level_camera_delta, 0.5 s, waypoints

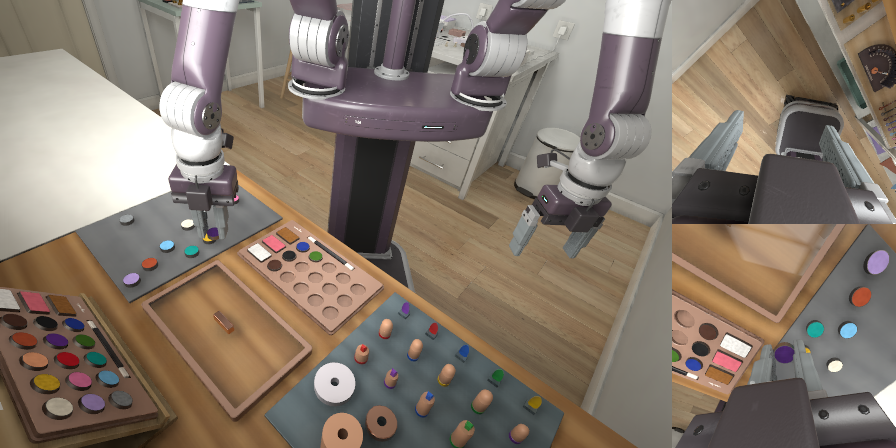R -184 452 493, -1 100 1, -100 -1 -2, 24. L 416 440 481, 0 100 0, -100 0 -2, 94. Base. Camera 1265, 5 65 76, 100 -8 0

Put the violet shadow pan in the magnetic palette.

R630510480500499499476 L500500500500500500500 B500500500
